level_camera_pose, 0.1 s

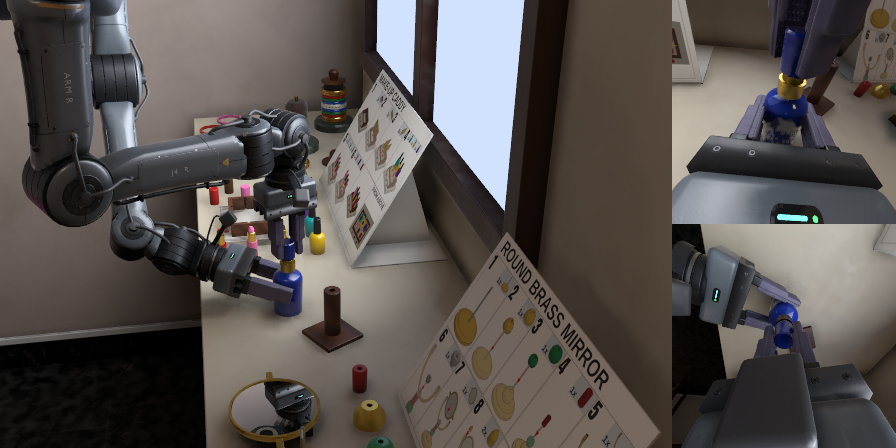R -89 673 1244, 0 100 0, 86 0 51, 26. L -89 749 1244, 96 26 -15, -15 0 -99, 50. Base. Camera 799, 0 45 89, 100 1 0
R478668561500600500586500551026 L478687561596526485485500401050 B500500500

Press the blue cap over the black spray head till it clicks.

R478669561500600500586500551001 L478687561596525485485500401040
